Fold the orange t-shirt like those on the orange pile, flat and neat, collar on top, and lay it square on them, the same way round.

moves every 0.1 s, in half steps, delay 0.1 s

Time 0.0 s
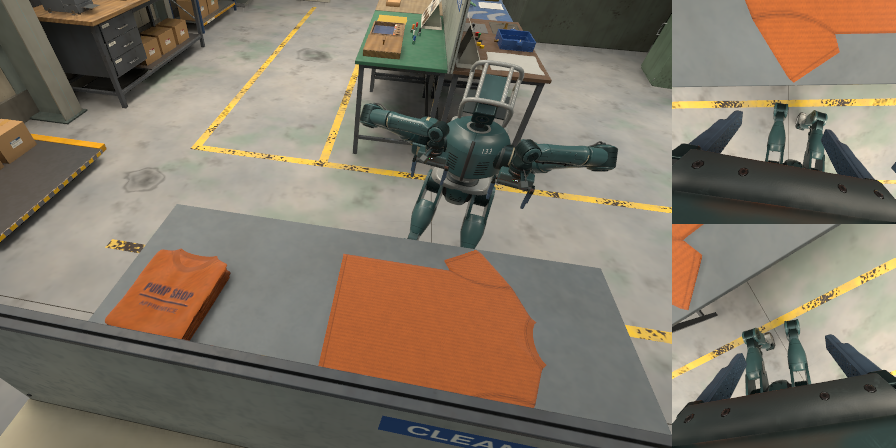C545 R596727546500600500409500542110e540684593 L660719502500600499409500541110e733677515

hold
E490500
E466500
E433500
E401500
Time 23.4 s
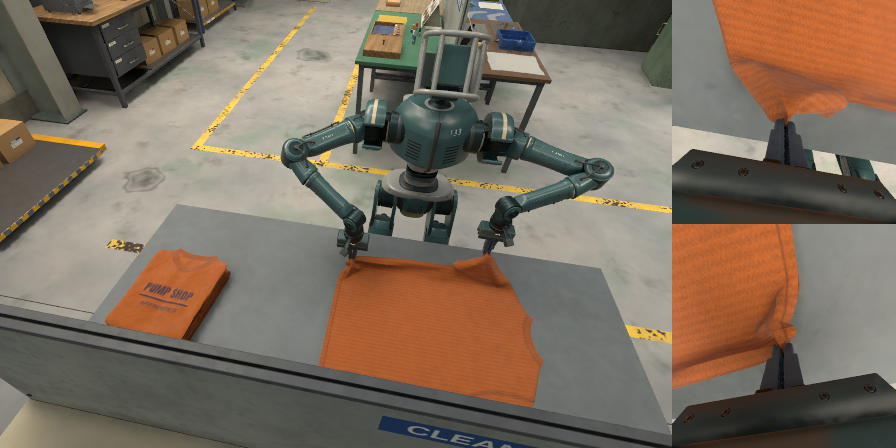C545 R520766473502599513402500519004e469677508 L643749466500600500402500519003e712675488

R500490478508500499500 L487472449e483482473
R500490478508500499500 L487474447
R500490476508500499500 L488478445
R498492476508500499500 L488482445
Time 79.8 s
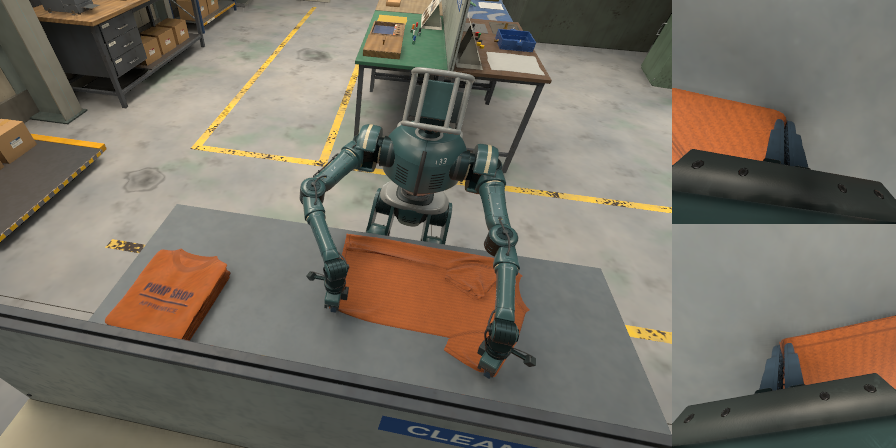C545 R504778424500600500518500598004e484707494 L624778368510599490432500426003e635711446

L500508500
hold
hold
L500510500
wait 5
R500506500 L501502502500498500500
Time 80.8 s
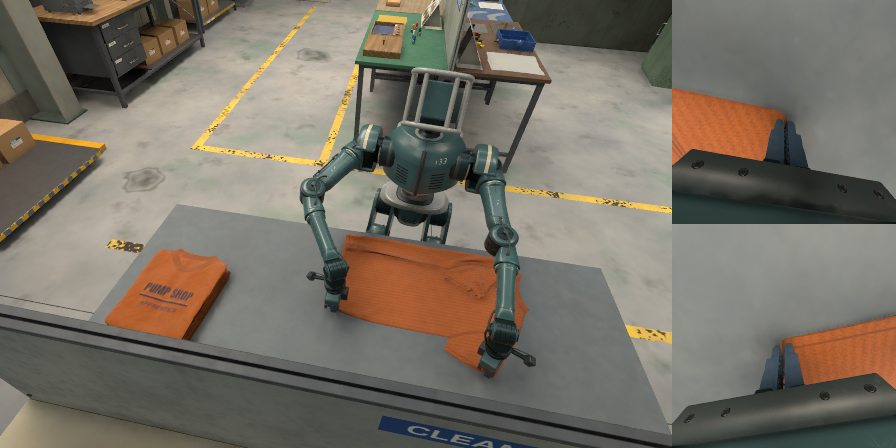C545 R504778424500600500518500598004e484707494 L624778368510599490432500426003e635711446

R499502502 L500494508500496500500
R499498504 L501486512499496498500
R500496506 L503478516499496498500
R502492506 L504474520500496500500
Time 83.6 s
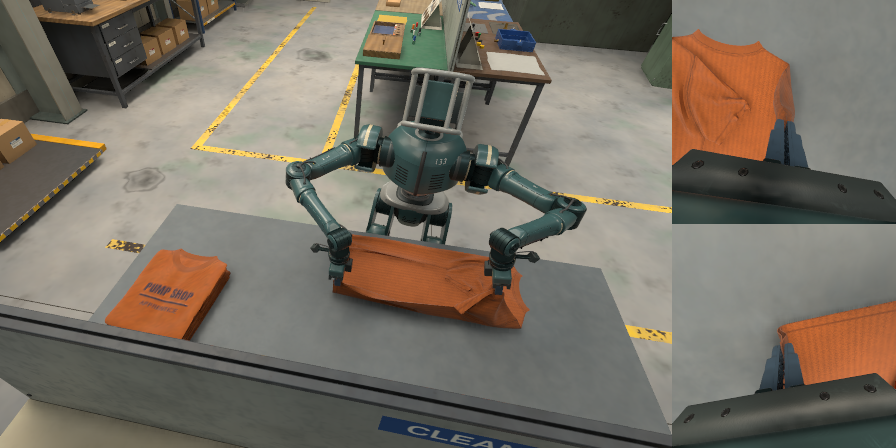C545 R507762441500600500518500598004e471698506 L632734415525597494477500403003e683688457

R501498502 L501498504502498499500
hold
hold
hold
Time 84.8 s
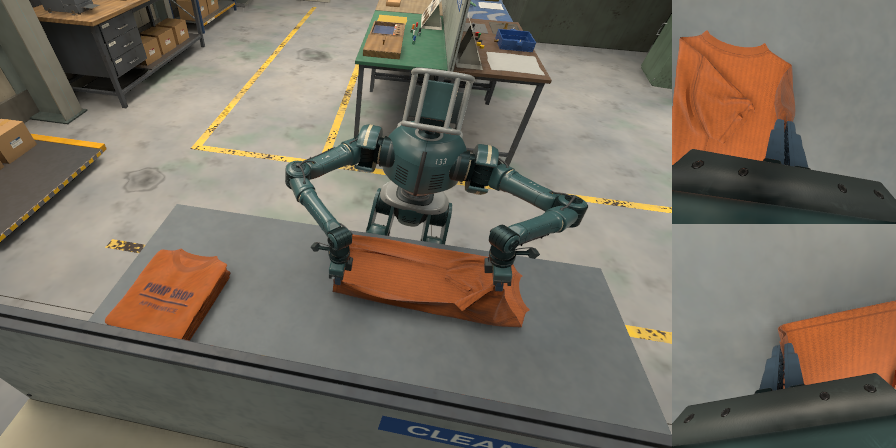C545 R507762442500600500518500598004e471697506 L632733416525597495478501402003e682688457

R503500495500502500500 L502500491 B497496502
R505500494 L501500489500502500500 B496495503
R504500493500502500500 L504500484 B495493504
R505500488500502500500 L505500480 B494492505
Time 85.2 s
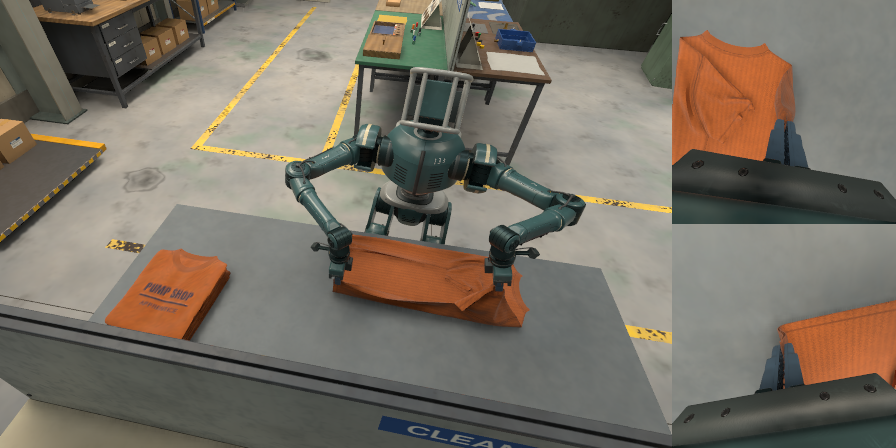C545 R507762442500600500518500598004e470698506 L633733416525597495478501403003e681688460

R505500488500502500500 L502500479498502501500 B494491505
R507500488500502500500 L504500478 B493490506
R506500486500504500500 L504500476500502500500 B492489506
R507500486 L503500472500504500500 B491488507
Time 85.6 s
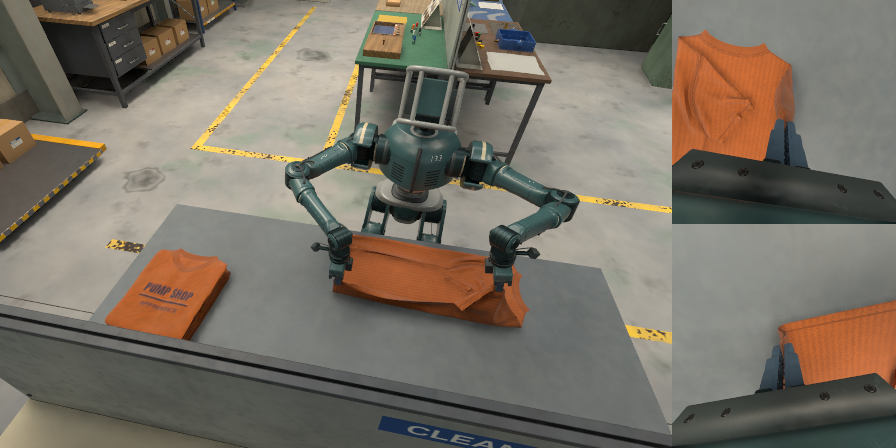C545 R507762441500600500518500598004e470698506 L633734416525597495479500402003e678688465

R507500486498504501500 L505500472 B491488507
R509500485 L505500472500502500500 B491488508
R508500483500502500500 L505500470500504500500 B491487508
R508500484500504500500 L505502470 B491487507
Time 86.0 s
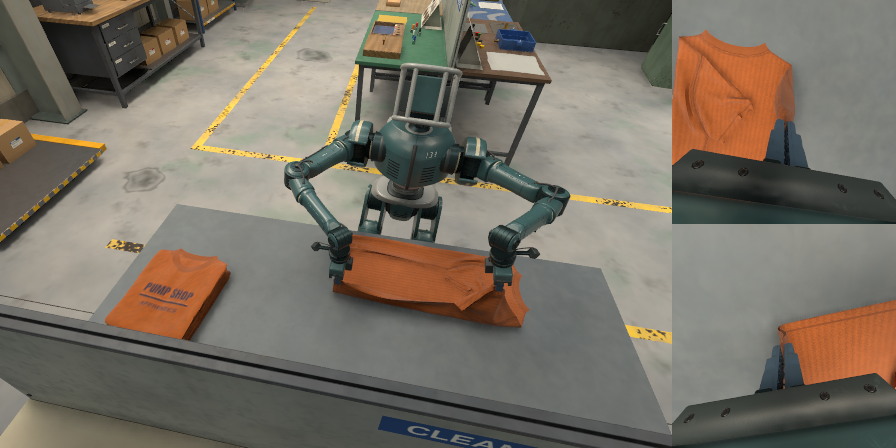C545 R507762442500600499518501598004e470698506 L633733416525597495478500402003e673688471

R508500484500504500500 L506500472498502499500 B491487507
R508500484 L506500472 B491488507
R507500486500502500500 L504500472500504500500 B492488507
R505500487500504500500 L505500474 B492489507
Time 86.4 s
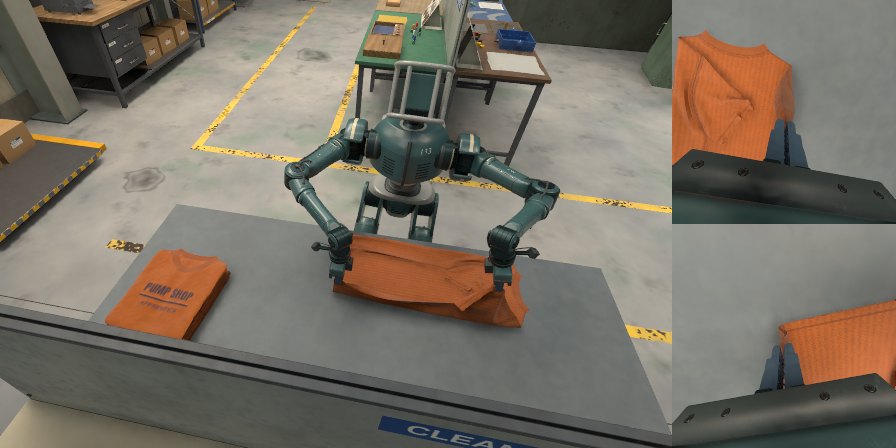C545 R507762442500600500518500598004e470698506 L633734416525597494478500402003e667688476

R505502487 L503500475500502500500 B492490507
R508500488500502500500 L504500479500502500500 B493490506
R506500491 L504500481 B494491505
R502500491500502500500 L501500484498502500500 B495493504
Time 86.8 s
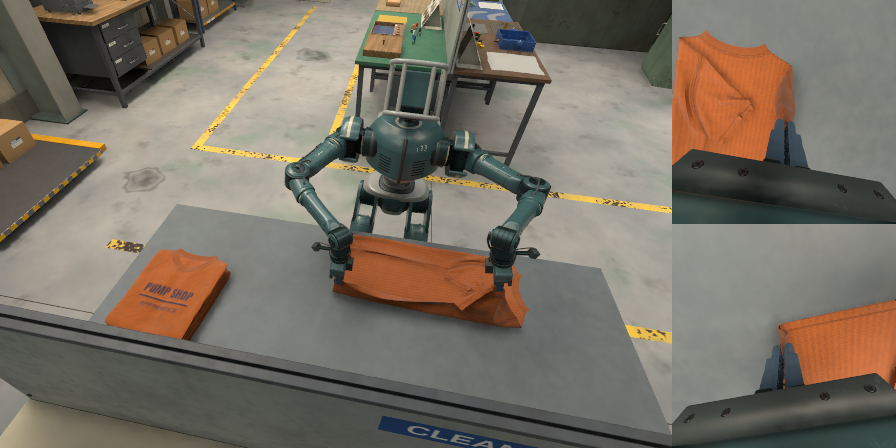C545 R507762442500600500518500598004e470699506 L633734417525597495478501402003e662688480

R503500493 L501500485 B496494503
R505500493 L504500489 B497495503
R501502496500502500500 L501500494 B498497502
L499500496
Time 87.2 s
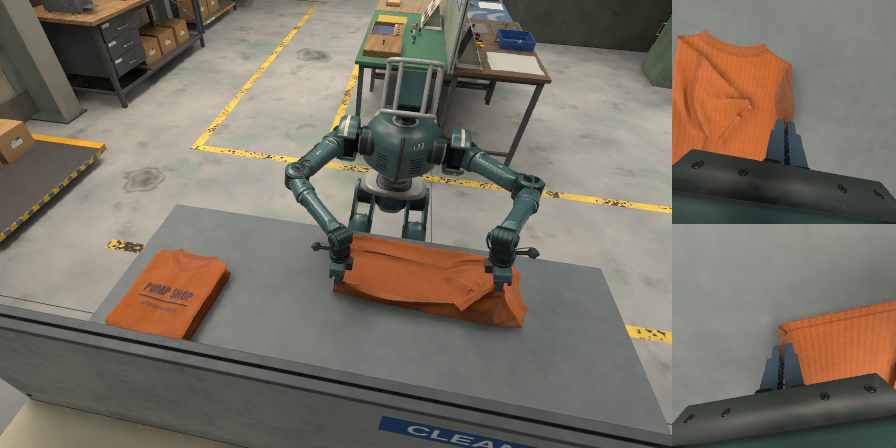C545 R507762442501600500518500598004e470699506 L633734417525597494478500402003e660688482

hold
L502500500502500500500
hold
hold
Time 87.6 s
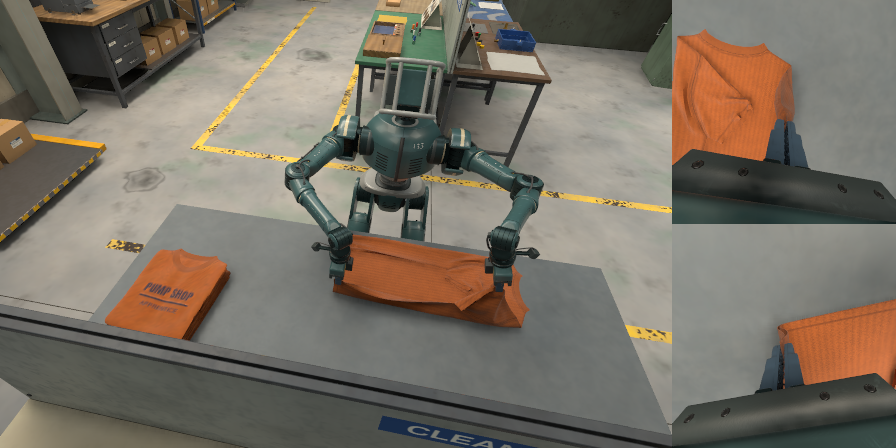C545 R507762442501600500519500598004e470699506 L633734416525597495478500402003e659688482

hold
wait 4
R501498504 L501496508500498500500
R501498508 L501494514500494502500
R500498510 L501494518500494502500
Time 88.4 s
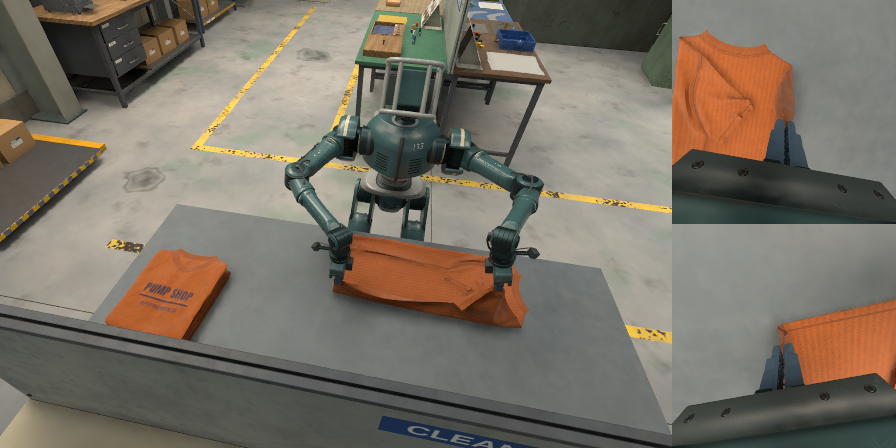C545 R507762442501600500519500598004e469699507 L633733418525597495479500402003e660688483

R500498510 L502496520500494502500
R500500510 L504498520500492502500
R501500508 L504500520500494500500
R501502508 L504504522500494502500
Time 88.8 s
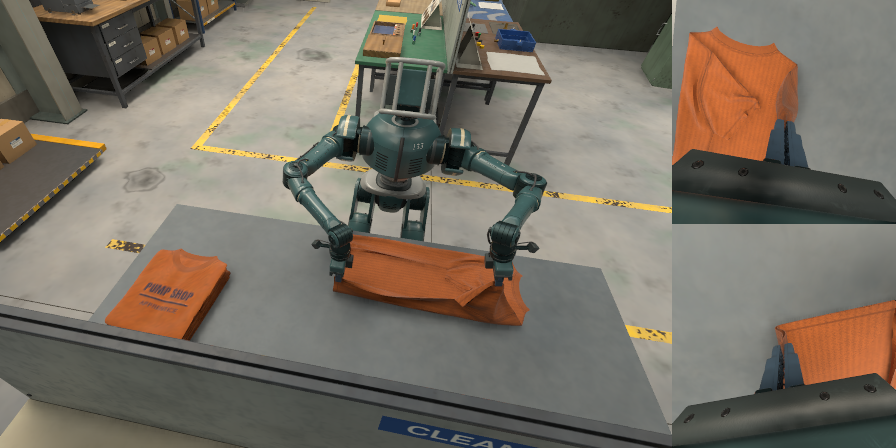C545 R507761445500600500519500598004e468698508 L633732422524597496484500401003e664688485

R501502508498500502500 L504508524501490504500
R501504508496500501500 L504516524501490504500
R501508506494500501500 L503520524501490504500
R501510506494500501500 L503524526501490506500
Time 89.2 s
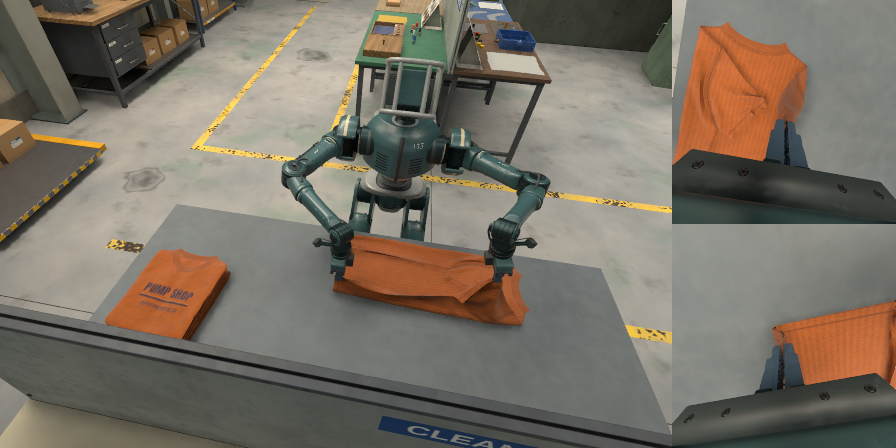C545 R508762446500600498519502598004e466699509 L634735427522598498490500400003e669690487

R501510506496500501500 L505528526501492506500
R501510508496500501500 L505530526501492504500
R501510506496500501500 L505528526501490504500
R501508508494500501500 L505526528501490506500
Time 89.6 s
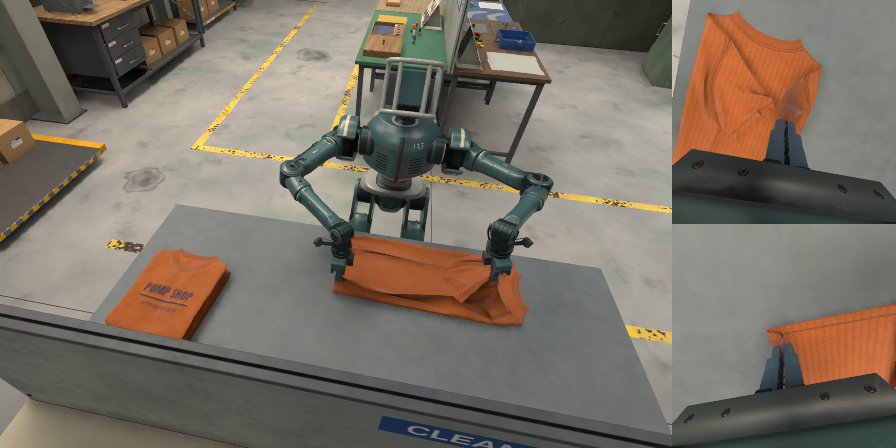C545 R508765448499600494518506598004e464699510 L635741433518598499497500400003e674693491

R501508508494500501500 L505526528501490506500
R501508508494500501500 L505526528499490506500
R501508508494500501500 L505528528499490506500
R501508508492500501500 L505528528501490506500
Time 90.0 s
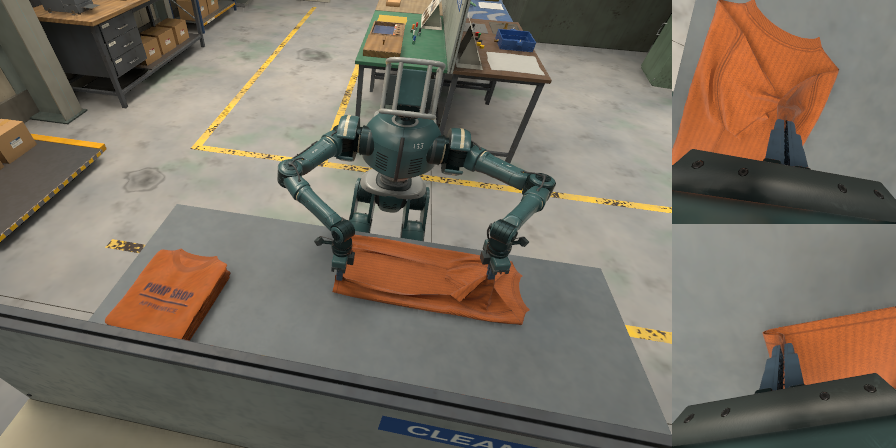C545 R508766449498599490518511598004e462700512 L636747439514599500505500400003e679695495

R501508508492500500500 L505528528501488506500
R501508508494500499500 L505526528499488504500
R501508508494500501500 L505526528499490504500
R501508508494500501500 L505528528497492507500
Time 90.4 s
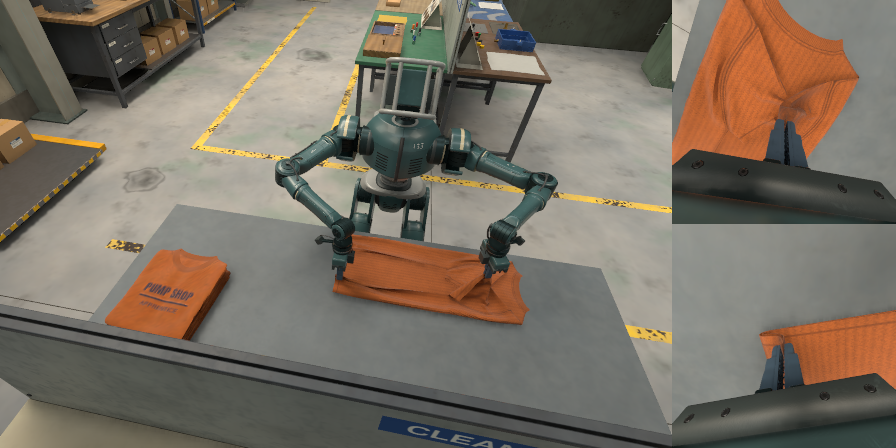C545 R509768451497599484518516597004e460700514 L637753445510600501513500401003e683698500

R501508508494500501500 L505526526493492507500
R501508506492500501500 L505526526489492508500
R501508506492500501500 L505526526489492508500
R501506508494500501500 L505526526491492508500
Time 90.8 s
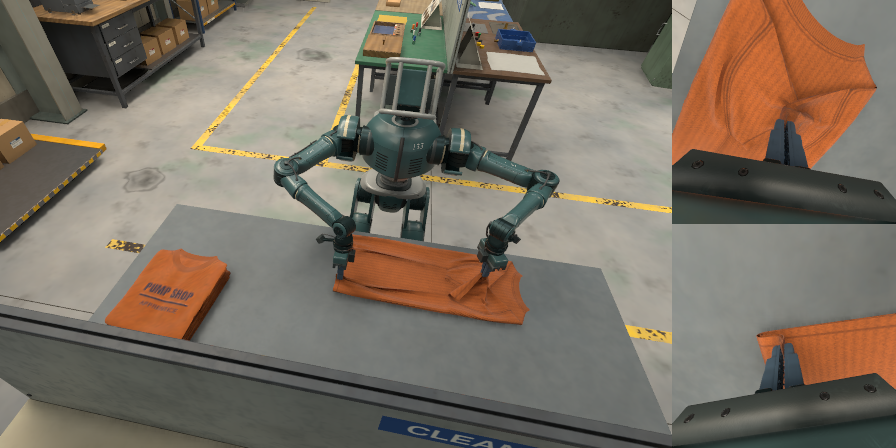C545 R509770452496598479518522596004e459701515 L639759451504600495519494402003e689700508

R501506506494500501500 L504524524491492508500
R501506506494500501500 L504522522489492508500
R501506506494500501500 L504520520489494508500
R501504504494500501500 L503520518491494506500
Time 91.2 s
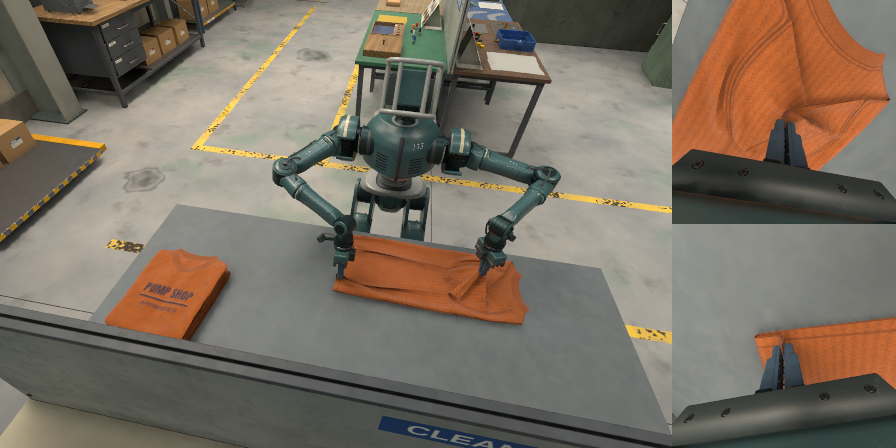C545 R509771454495597474518526595004e457702516 L640765456499599488525488404003e694701516

R501504504494500501500 L505518517493494503500
R501504504494500501500 L505516515494496503500
R501504504 L503514516493496503500
R501504504496500501500 L503514514492494501500
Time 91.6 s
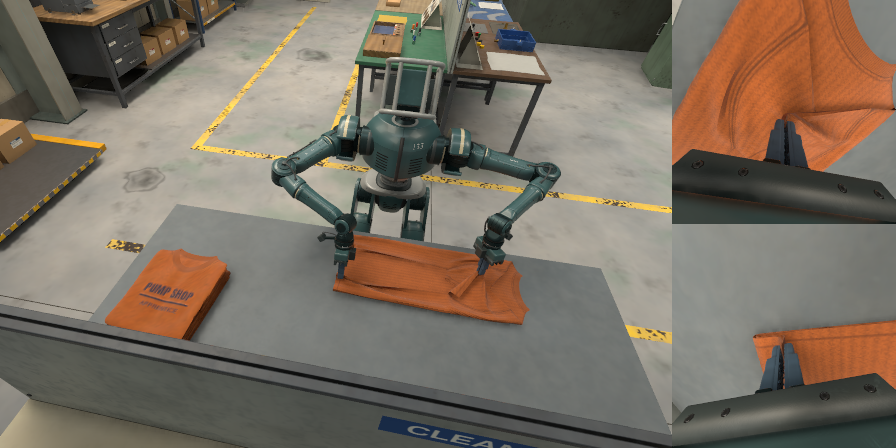C545 R509772455495595470518530594004e457702517 L640769459496598482529484406003e696701521

R501504504494500501500 L502512512492494501500
R501504504 L502512512492496501500
R501502504496500501500 L502510510493496503500
R500502502
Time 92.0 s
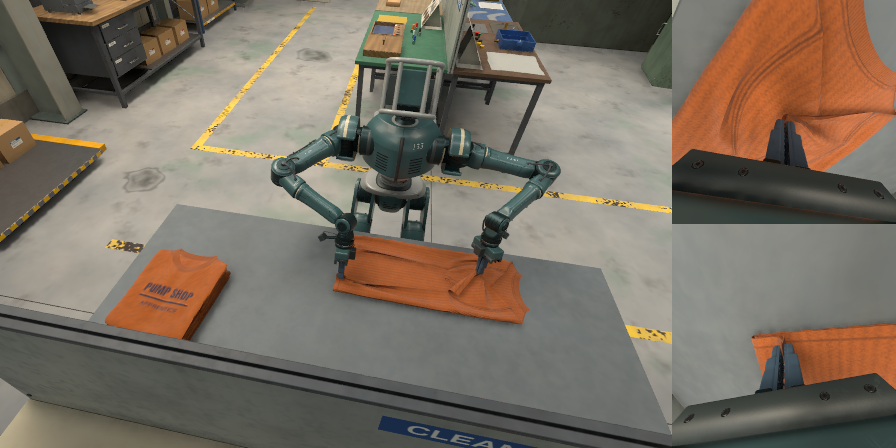C545 R510773456494594467518533593004e456703518 L641771462496597476533478408003e698701525

hold
L500500500
hold
hold
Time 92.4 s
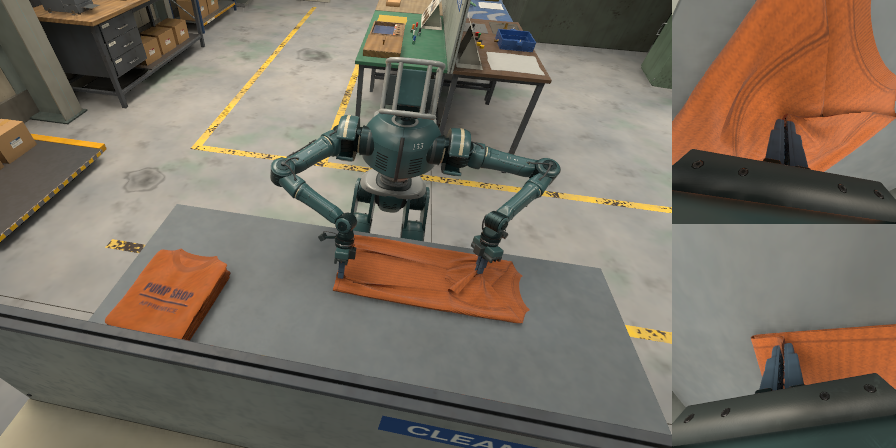C545 R510773456494594467517534592004e456703518 L641772463495597475534478409003e698701525

hold
R500500502494500501500 L500500502494500501500
R501500506488502502500 L501502506488498502500
R500500508488502502500 L501502508486498503500
R501500508488500502500 L500502508486498503500
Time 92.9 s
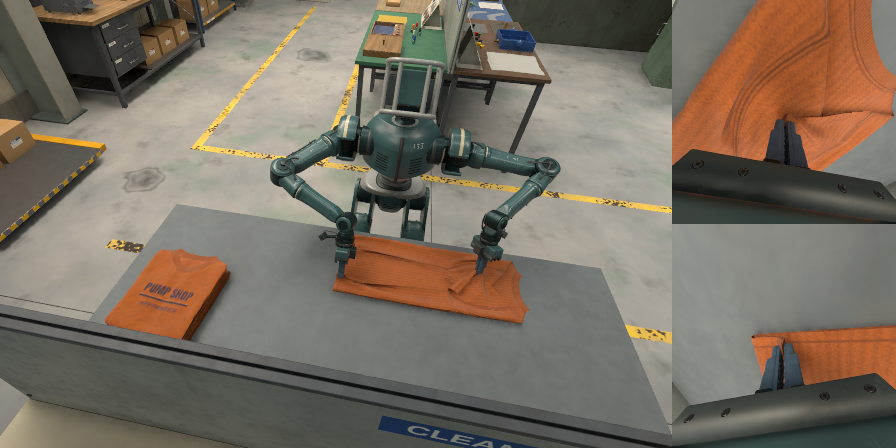C545 R510773456493592461518539590004e455704519 L641772463494595469535473410003e699700529

R501502508488500502500 L501502508488498502500
R501502506488500502500 L501502506488498502500
L501502504492500501500
hold
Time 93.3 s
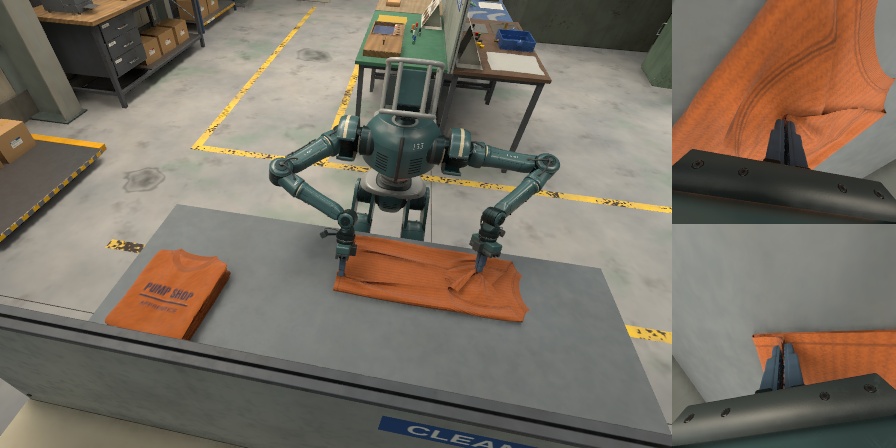C545 R510774458491588454517547587004e454705521 L641772465493592460536465413003e700700533

R500500500 L500500500
hold
hold
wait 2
R500498500500500500540 L500500500500500500540
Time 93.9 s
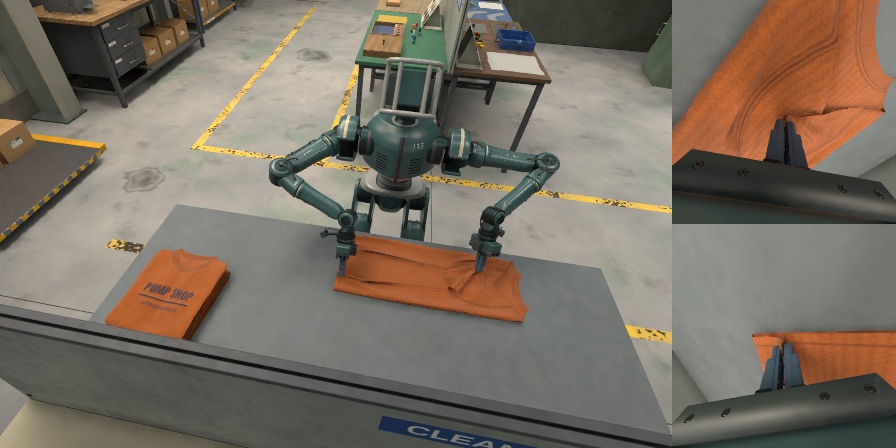C545 R510774458491588454517547587004e454705521 L641772465493591460536465413003e700700533

L500500500500500500540
R500500500 L500500500500500500534
hold
hold
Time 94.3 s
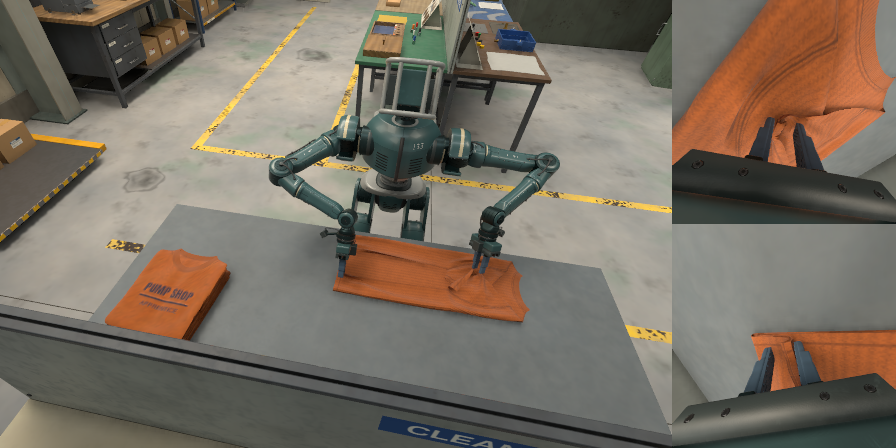C545 R510774458491588454517547587038e454705521 L641772465493591460536465413037e700700533

hold
hold
hold
hold
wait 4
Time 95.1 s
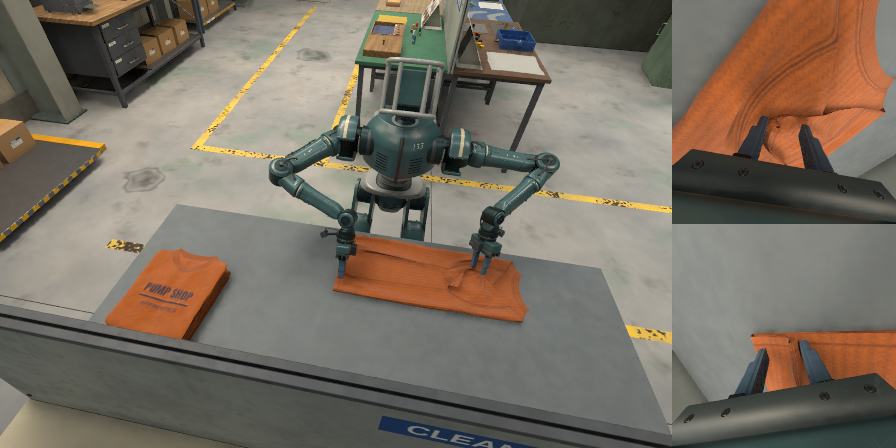C545 R510774458491588454517547587044e454705521 L641772465493591460536465413044e700700533

hold
hold
hold
hold
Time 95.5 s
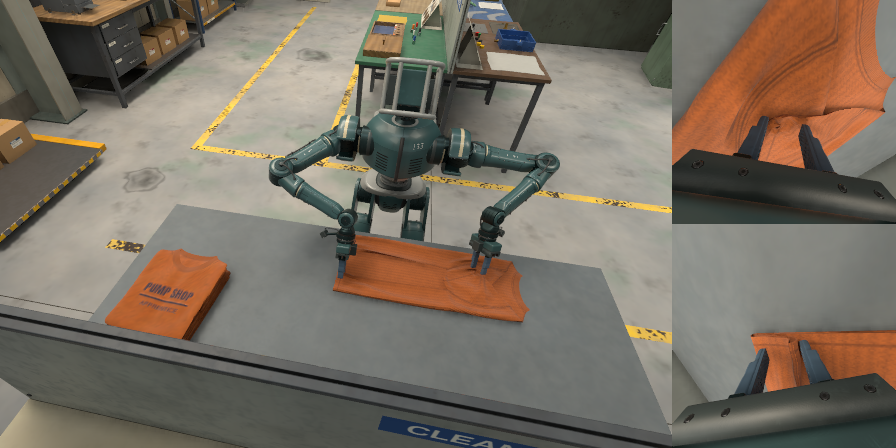C545 R510774458491588454517547587044e454705521 L641772465493591460536465413044e700700533

hold
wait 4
R502500512504500499500 L501498508504502499500
R504500524510500498500e500492500 L503498518507504497500
R505498526512500498500e498486500 L502496520507504497500
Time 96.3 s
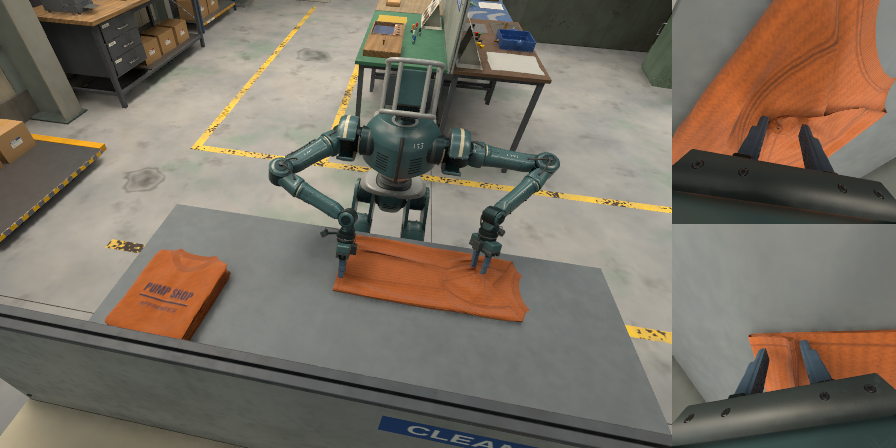C545 R510774460492590457517544588044e453704521 L642772467493593463534467412044e700699533

R504500524512498498500 L499496518508504499500
R504500520512500500500 L497494515509504496500
R503496514512500500500 L492492514509506496500
R500490510514494499500 L486482513511510496500
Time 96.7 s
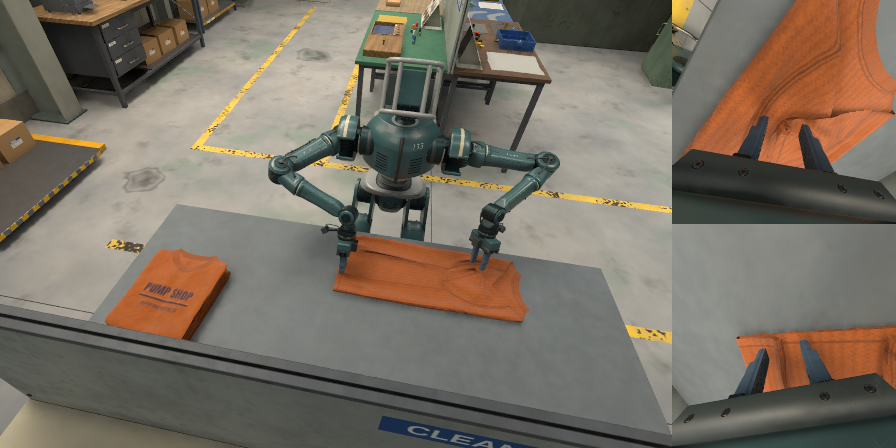C545 R511773465493594466517535592044e454702520 L641771470494595469530472409044e700699533

R498484509514490499500 L482470514513516493500
R497476507514488499500 L477460517513518493500
R499470504516488499500 L471454518513520493500
R499470504516490501500 L467456520515520493500
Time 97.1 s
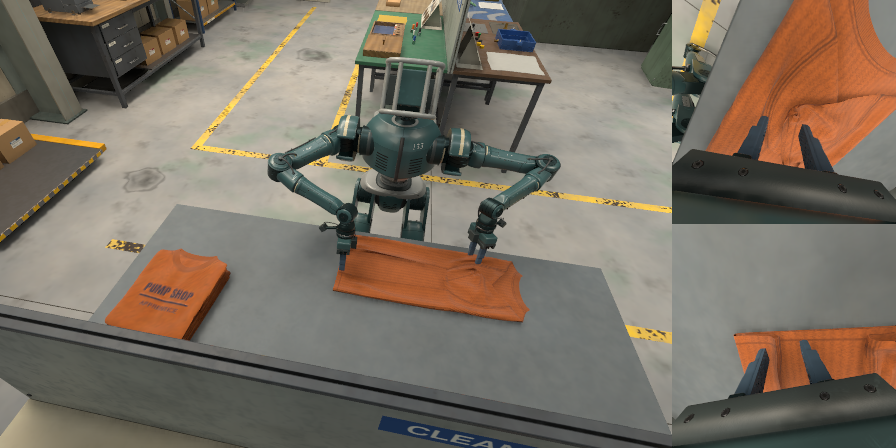C545 R511768466496597476509524597044e453699521 L636762474496598480516481403044e699700528

R499474504514488501500 L465464521513520493500
R500478500510484500500 L463476519509524494500
R500484500506482501500 L459484518505528495500
R499488496506480501500 L454488517504530497500e481494455
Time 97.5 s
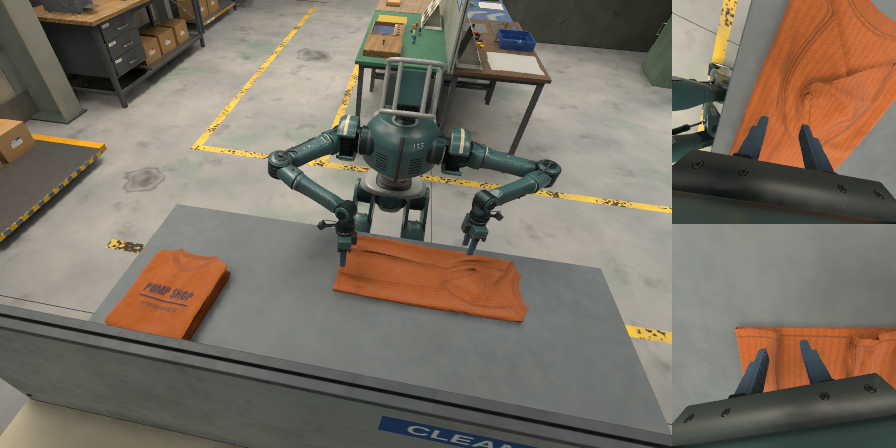C545 R511763467498599484498516599044e454696520 L627756478497599487497487401044e695700519

R499488492506478501500 L448490516504530497500e476494450
R499488492504480501500 L446490516504530497500e471496444
R498488490504480501500 L442490517506532497500e466496441
R496490489506480501500 L440490515504532497500
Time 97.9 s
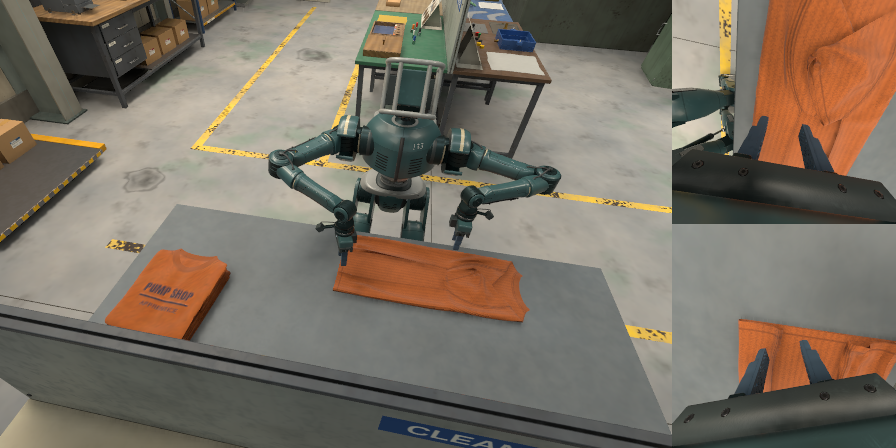C545 R511760465499599488482511598044e455695519 L615754482497600491473491404044e689699507

R495492487506480501500 L437492514504530499500
R497492486504480501500 L436494514504530499500
R497492486504480501500 L436494516504530497500
R495492487506480501500 L434494517504530497500
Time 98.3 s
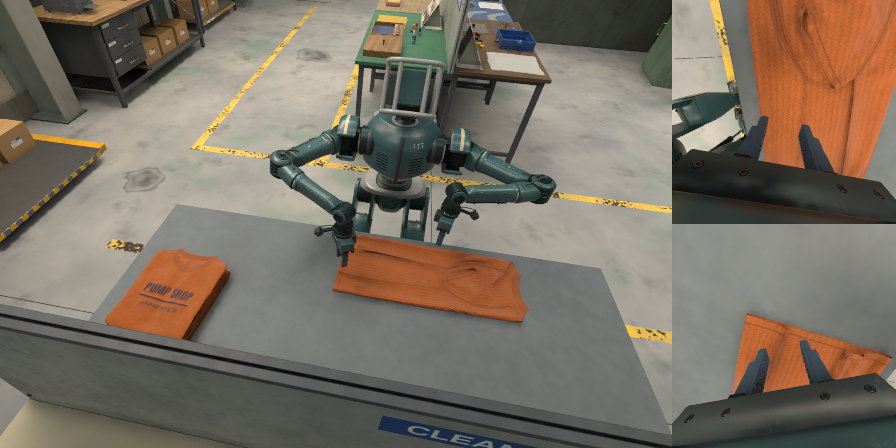C545 R510759462500600493466507594044e456694517 L601752485498600495451494413044e677698493

R495494487506478501500e505498495 L434496515504530497500e431492446
R497496486504478501500e509496492 L434496515504530497500
R497496486504480501500 L434496515504530499500
R497496486506480501500 L436498514504532499500
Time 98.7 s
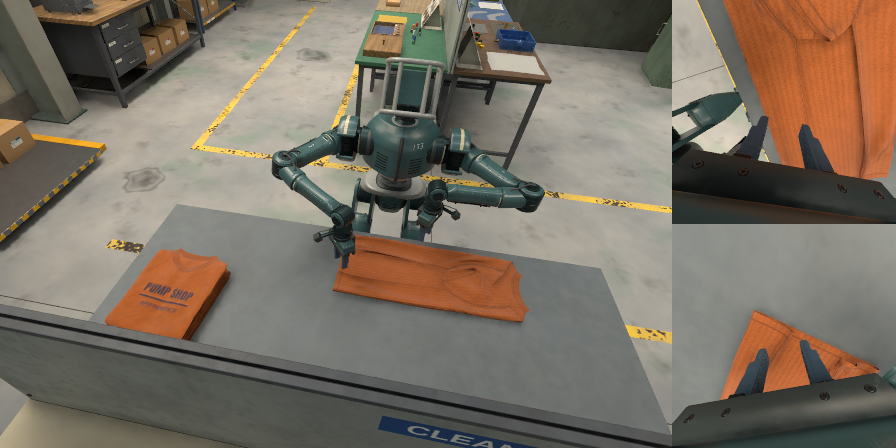C545 R509757459500600497451503587044e459694515 L586751489499600498432498426044e661697482

R498498488506480501500 L438500516504532497500
R498500490502478500500 L438500516502530498500
R498502488500476500500 L436502514500528500500
R498502488500476500500 L434504515500528502500
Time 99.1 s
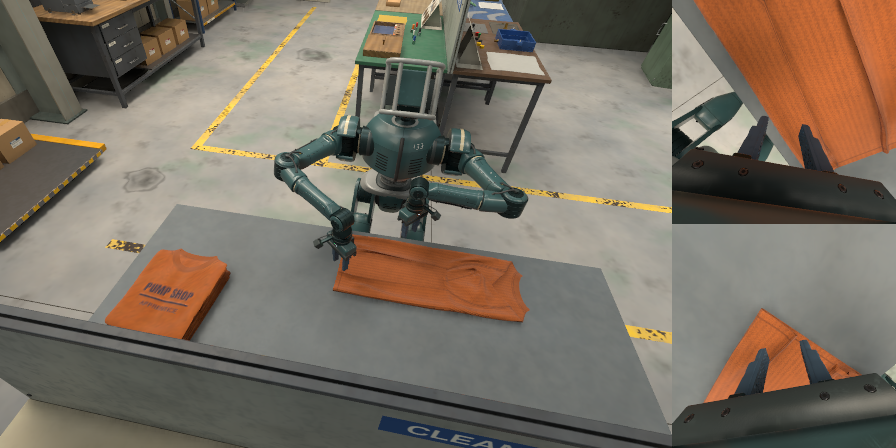C545 R508757457500600500437500578044e461694513 L572751492501600499417500444044e644698475

R498504488500478500500 L434506517500528502500e428500485
R498506488500478500500 L432508517500528502500e427498489
R498508488500476500500 L432510517500528500500
R498508488500476500500 L432512515500528500500
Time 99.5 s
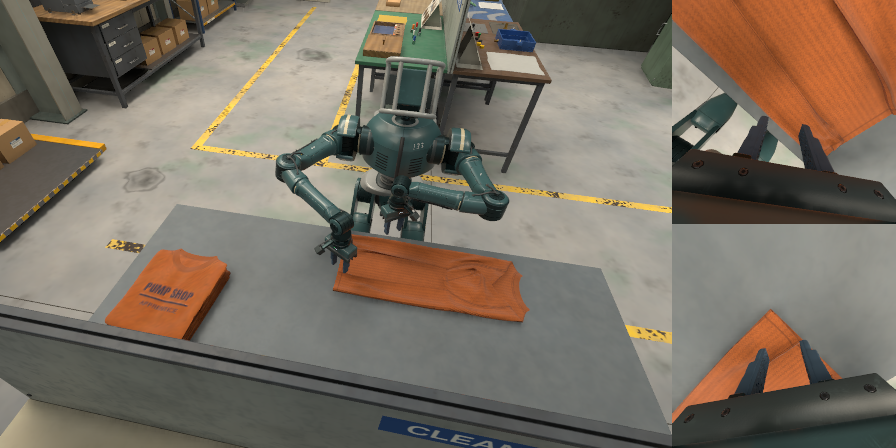C545 R508759454500600500424500565044e462695512 L556753496500600500407500464044e627698473

R500508488498476500500 L432512515500528502500
R500508490498476500500 L434512517500528502500
R498508490500476500500 L438514516500528502500
R498510490500478500500 L439516514500528500500
